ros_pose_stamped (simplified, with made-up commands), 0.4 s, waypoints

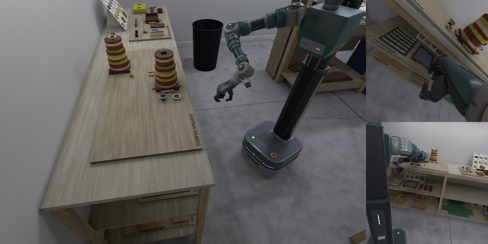R 540 -133 811, 1 0 -100, 92 -40 1, 18, tips 17 24 106, 17 70 108, 7 43 74, -10 40 66, -21 39 59. Base. Camera 1224 536 1584, -36 -60 -71, -85 53 -1
pose: {position: {x: 0.5399, y: -0.1333, z: 0.8112}, orientation: {x: 0.837, y: 0.547, z: 0.006, w: 0.002}}
gripper: {position: 0.0181}
thumb: {thumb_x: 0.0174, thumb_y: 0.0236, thumb_z: 0.1064}
index: {index_x: 0.0170, index_y: 0.0701, index_z: 0.1079}
middle: {middle_x: 0.0066, middle_y: 0.0433, middle_z: 0.0739}
ring: {ring_x: -0.0099, ring_y: 0.0403, ring_z: 0.0659}
little: {little_x: -0.0213, little_y: 0.0392, little_z: 0.0594}
base: {forward: 0.0000, left: 0.0000, turn_left: 0.000}

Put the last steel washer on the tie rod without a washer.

pose: {position: {x: 0.5395, y: -0.1333, z: 0.7139}, orientation: {x: 0.837, y: 0.547, z: 0.006, w: 0.002}}
gripper: {position: 0.0182}
thumb: {thumb_x: 0.0174, thumb_y: 0.0234, thumb_z: 0.1064}
middle: {middle_x: 0.0066, middle_y: 0.0433, middle_z: 0.0740}
ring: {ring_x: -0.0101, ring_y: 0.0405, ring_z: 0.0663}
little: {little_x: -0.0206, little_y: 0.0393, little_z: 0.0590}
base: {forward: 0.0002, left: -0.0001, turn_left: 0.000}
